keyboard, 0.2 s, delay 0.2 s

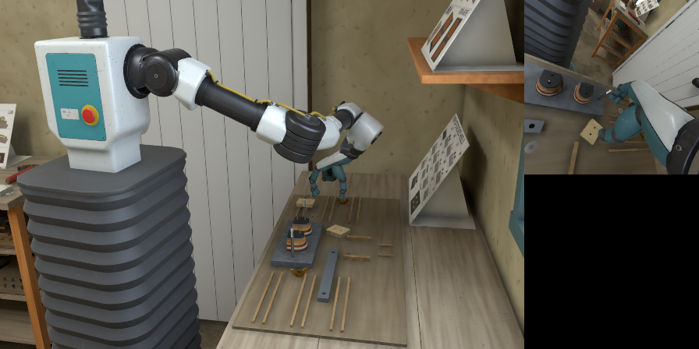R 171 545 1401, 0 100 0, -85 0 53, 65, tips 15 8 124, 23 88 126, 6 87 125, -10 41 66, -21 39 59. Base. Camera 1486, -1 32 95, 100 4 0

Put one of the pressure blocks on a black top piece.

> d6 f30 w2 e3 x12 thumb 0 -2 0 index 0 -3 0 middle 0 -1 -1 ring 0 0 -1
